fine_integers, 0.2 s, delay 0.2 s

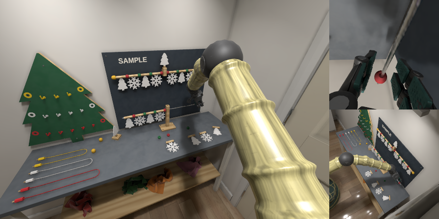R 1034 -386 170, 41 -44 -80, 91 23 34, 40. Base. Head -6 30. Camera 140 -10 653, 86 -9 -50, -10 -99 0
103438,-38563,17039,16368,18891,-910,4021,0,0,0,-1044,5263

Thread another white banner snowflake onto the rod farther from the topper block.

102041,-38801,18940,16532,19130,-968,4023,-7,0,-4,-1062,5263
